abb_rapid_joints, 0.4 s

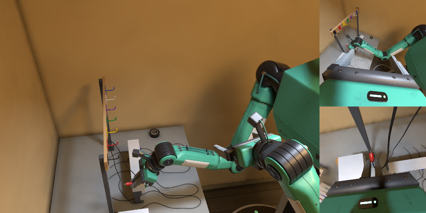R joints 25 -9 7 97 -21 -84 9, 703 -287 281, 56 -24 -79, -36 -93 3, 12. L joints 77 26 -37 101 -68 88 -17, 516 25 714, -15 -81 -56, -99 14 6, 110. Torso joints 804. Camera 983 425 1329, -37 -67 -64, -87 49 0
T_ROB_R: MoveAbsJ [25.4,-9.0,7.0,96.9,-21.3,-83.7,9.4], vmax, fine, tool0;
T_ROB_R: g_MoveTo 11.7;
T_ROB_L: MoveAbsJ [77.0,26.0,-36.7,101.4,-68.0,87.7,-17.3], vmax, fine, tool0;
T_ROB_L: g_MoveTo 110.0;
Set_torso [803.9];

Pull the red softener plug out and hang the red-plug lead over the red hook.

T_ROB_R: MoveAbsJ [26.2,-6.1,9.7,82.2,-18.1,-72.3,11.1], vmax, fine, tool0;
T_ROB_R: g_MoveTo 0.0;
